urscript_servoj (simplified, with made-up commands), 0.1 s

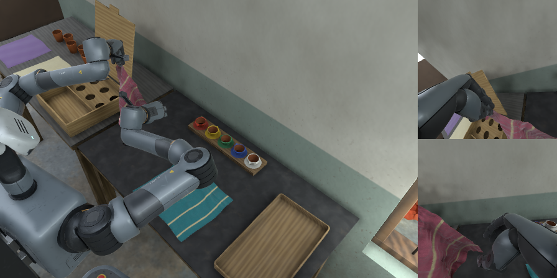R joints 91 48 -91 115 36 -65 151, 613 74 1015, 33 58 -74, 87 -50 -1, 38, tips 17 19 123, 26 74 124, 6 74 124, -15 74 121. L joints 77 61 -49 110 43 -106 79, 636 207 1187, 26 15 -95, -83 -47 -30, 0, tips 14 -41 124, 24 -47 124, 6 -48 125, -13 -47 121. Torso joints 599. Base. Camera -127 -663 1945, 58 36 -73, 53 -85 0
right: servoj([1.5947, 0.8294, -1.5854, 2.0044, 0.6234, -1.1431, 2.6396])
right: rq_move(154)
right: set_thumb([0.017, 0.019, 0.123])
right: set_index([0.026, 0.074, 0.124])
right: set_middle([0.006, 0.074, 0.124])
right: set_ring([-0.015, 0.074, 0.121])
left: servoj([1.3478, 1.0606, -0.8478, 1.9214, 0.7513, -1.8453, 1.3783])
left: rq_move(255)
left: set_thumb([0.014, -0.041, 0.124])
left: set_index([0.024, -0.047, 0.124])
left: set_middle([0.006, -0.048, 0.125])
left: set_ring([-0.013, -0.047, 0.121])
set_torso([0.599])
set_base([0.000, 0.000, 0.0000])

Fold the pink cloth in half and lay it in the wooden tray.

right: servoj([1.5981, 0.8101, -1.5769, 1.9846, 0.6295, -1.1639, 2.6578])
right: rq_move(161)
right: set_thumb([0.017, 0.022, 0.123])
right: set_index([0.026, 0.073, 0.124])
right: set_ring([-0.015, 0.075, 0.121])
left: servoj([1.3636, 1.0425, -0.8610, 1.9075, 0.7430, -1.8835, 1.4013])
left: set_thumb([0.020, -0.064, 0.114])
left: set_index([0.023, -0.036, 0.119])
left: set_middle([0.006, -0.040, 0.121])
set_base([0.000, 0.000, -0.0001])
